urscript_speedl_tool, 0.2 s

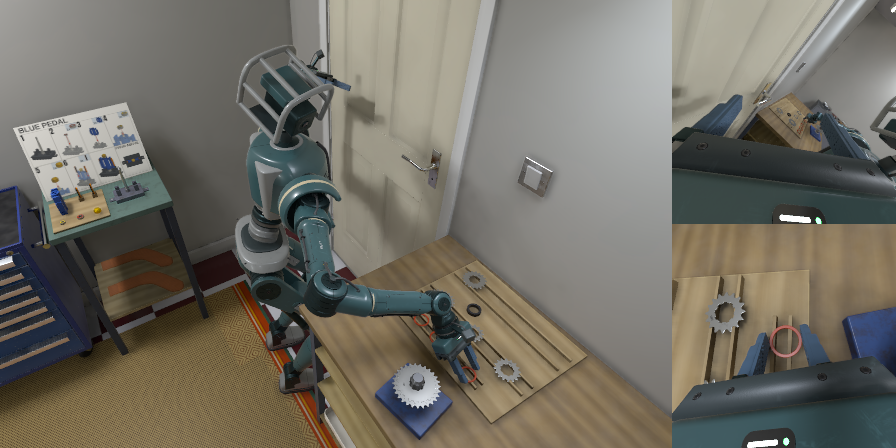R 335 1027 591, 44 76 -48, -73 0 -68, 44. L 5 654 1525, 79 7 -61, -53 -42 -74, 110. Base. Camera 1063, -1 66 75, 100 1 0

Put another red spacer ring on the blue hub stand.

speedl(in_tool([0.029, 0.004, -0.036, 0.00, 0.00, 0.00]), a=5) # right
rq_move(160) # right
speedl(in_tool([0.000, 0.000, 0.000, 0.00, 0.00, 0.00]), a=5) # left
rq_move(0) # left
set_base([0.000, 0.000, 0.00])
